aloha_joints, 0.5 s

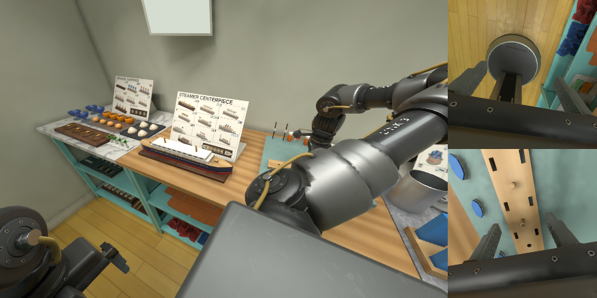R joints 56 145 -85 114 -65 18 56, -17 -671 60, 0 0 -100, 16 -99 0, 75. L joints 124 -3 -91 123 -67 26 -138, 316 -20 127, 0 0 -100, 0 -100 0, 110. Torso joints 597. Base. Head -63 35. Camera 90 -78 490, 37 -73 -58, -89 -45 0
[2.168, -0.058, -1.596, 2.150, -1.168, 0.456, -2.416, 1.00, 0.985, 2.523, -1.477, 1.984, -1.136, 0.322, 0.969, 0.68, 0.597, 0.000, 0.000, 0.000, -1.099, 0.619]

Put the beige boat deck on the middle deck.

[2.168, -0.058, -1.596, 2.150, -1.168, 0.456, -2.416, 1.00, 1.027, 2.495, -1.545, 1.986, -1.108, 0.263, 0.974, 0.68, 0.597, 0.000, 0.000, 0.000, -1.098, 0.619]
